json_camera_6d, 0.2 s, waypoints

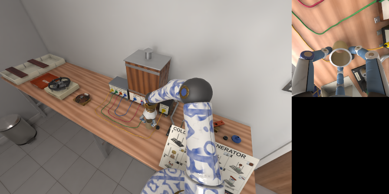R 24 172 880, -3 65 76, 99 -5 9, 50, tips 0 -32 146, 28 16 146, -29 17 146. Base. Camera 1608, 0 -73 -69
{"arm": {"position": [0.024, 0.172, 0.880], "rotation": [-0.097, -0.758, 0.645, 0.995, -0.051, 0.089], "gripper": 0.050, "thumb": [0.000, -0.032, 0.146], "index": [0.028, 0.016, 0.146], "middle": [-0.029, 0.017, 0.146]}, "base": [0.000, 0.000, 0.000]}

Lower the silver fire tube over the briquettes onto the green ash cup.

{"arm": {"position": [0.037, 0.148, 0.852], "rotation": [-0.087, -0.790, 0.606, 0.995, -0.043, 0.087], "gripper": 0.035, "thumb": [0.000, -0.021, 0.143], "index": [0.013, 0.007, 0.140], "middle": [-0.013, 0.007, 0.140]}, "base": [0.000, 0.000, 0.000]}
